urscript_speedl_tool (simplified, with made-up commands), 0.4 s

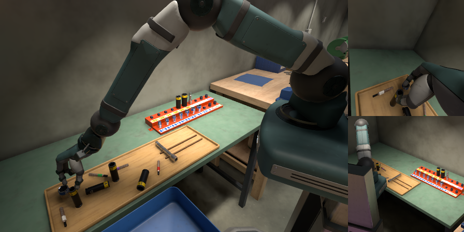R -324 447 394, -11 96 -27, -95 -2 33, 18, tips 15 24 124, 15 70 126, 7 44 74. Base. Camera 554, -1 49 87, 100 3 0

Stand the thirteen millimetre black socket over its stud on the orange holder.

speedl(in_tool([-0.016, -0.002, 0.049, -0.01, 0.09, 0.13]), a=5)
rq_move(208)
set_thumb([0.000, 0.000, 0.000])
set_index([0.000, 0.000, 0.000])
set_middle([0.000, 0.000, 0.000])
set_base([0.000, 0.000, 0.000])
